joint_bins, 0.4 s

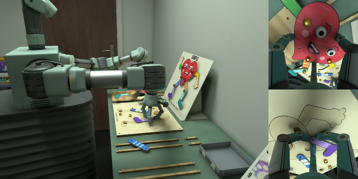R joints 92 20 -105 90 -115 90 49, 521 -67 1, -1 1 -100, -99 10 1, 25, tips 0 -19 132, 19 9 133, -18 10 133. L joints 72 31 -52 68 117 -139 -112, 611 290 58, 0 0 -100, 98 -21 0, 119, tips 0 71 147, 58 -29 148, -59 -30 148. Torso joints 293. Base. Camera 118 -885 477, 33 89 -32, 94 -35 0

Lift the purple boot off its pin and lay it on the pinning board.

128 128 128 128 128 128 128 39 128 125 130 135 130 132 121 131 132 128 128 128 128 128 128 128 186 128 128 128 128 128 128 128 128 128 128 128 128 128
